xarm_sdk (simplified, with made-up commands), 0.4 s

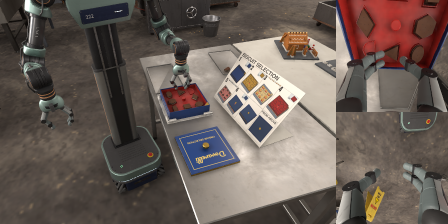R 402 -340 153, 0 0 -100, 0 100 0, 50, tips 0 -34 145, 12 33 146, -12 33 146. L 317 299 83, 0 0 -100, -20 -98 0, 33, tips 0 26 145, 12 -24 147, -12 -24 146. Base. Camera 1267 -222 822, -69 32 -65, 44 90 -4
right.set_servo_cartesian([401.5, -340.0, 153.1, -180.0, -0.2, 180.0])
right.set_gripper_position(334)
right.move_thumb(0.0, -34.1, 145.4)
right.move_index(11.5, 32.5, 146.4)
right.move_middle(-11.5, 32.5, 146.4)
left.set_servo_cartesian([317.2, 298.9, 83.0, 179.9, 0.2, -11.6])
left.set_gripper_position(222)
left.move_thumb(0.0, 25.9, 145.4)
left.move_index(11.5, -24.3, 146.9)
left.move_middle(-11.5, -24.1, 146.1)
base.move(0.0, 0.0, 0.0)

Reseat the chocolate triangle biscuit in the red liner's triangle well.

right.set_servo_cartesian([401.5, -340.3, 153.0, -179.9, -0.1, 180.0])
right.set_gripper_position(333)
right.move_thumb(0.0, -33.8, 145.1)
right.move_index(11.5, 32.8, 146.4)
right.move_middle(-11.5, 32.8, 146.4)
left.set_servo_cartesian([318.2, 297.9, 78.3, 179.8, -0.3, -11.6])
left.set_gripper_position(221)
left.move_thumb(0.0, 25.6, 145.3)
left.move_index(11.5, -24.2, 146.9)
left.move_middle(-11.5, -24.2, 146.1)
